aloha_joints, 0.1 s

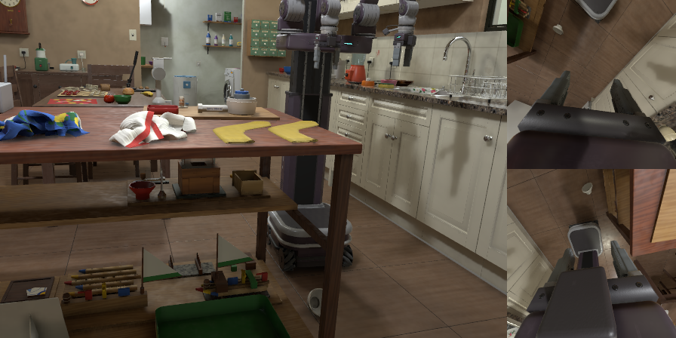R joints -9 26 26 105 0 24 9, 416 -131 1060, -1 -1 -100, 0 -100 1, 70. L joints 7 15 32 110 0 23 22, 381 230 1081, 0 -1 -100, -48 88 0, 76. Torso joints 882. Base. Camera 2111 -790 1091, -94 21 -26, 20 98 4
[0.117, 0.255, 0.566, 1.917, 0.007, 0.402, 0.378, 0.80, -0.154, 0.457, 0.449, 1.825, -0.003, 0.412, 0.153, 0.74, 0.882, 0.000, 0.000, 0.000]

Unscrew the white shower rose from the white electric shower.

[0.112, 0.242, 0.569, 1.929, 0.004, 0.396, 0.386, 0.80, -0.149, 0.446, 0.454, 1.838, 0.000, 0.402, 0.146, 0.74, 0.882, 0.023, 0.029, 0.000]
